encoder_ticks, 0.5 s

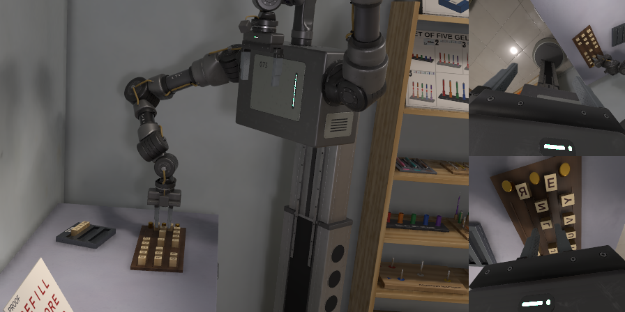R joints 51 57 -110 116 -46 -40 -97, 265 -354 811, 0 0 -100, -80 60 0, 31. L joints 153 20 -100 131 -54 51 -147, 299 104 1378, 0 0 -100, 0 -100 0, 110. Torso joints 888. Camera 1383 1297 1562, -63 -74 -24, -77 63 8
2632,2702,796,3370,1528,1598,940,31,3786,2280,913,3533,1436,2633,371,110,888

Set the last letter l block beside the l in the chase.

2609,2691,796,3331,1565,1605,904,31,3786,2280,913,3534,1437,2632,371,110,888
